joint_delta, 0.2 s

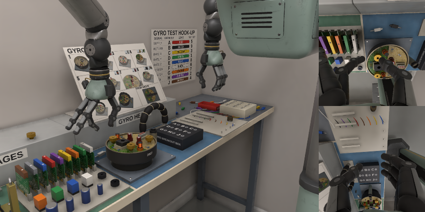R joints 114 65 -129 131 -71 -3 -26, 377 -321 203, 0 0 -100, -100 4 0, 44, tips 0 -32 145, 23 30 147, 0 30 147, -23 30 147. L joints 98 30 -122 104 -61 1 -116, 494 153 141, 0 -1 -100, -15 -99 1, 33, tips 0 26 145, 23 -103 129, 0 -24 147, -23 -101 131. Torso joints 844. Base. Camera -135 651 427, 60 -75 -28, -78 -63 0

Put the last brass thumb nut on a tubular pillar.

R500500500500500500500499t500501500i500500500m500501500r500500500 L489529518441482520611500t500500500i500501500m500500500r500498499 B500500500
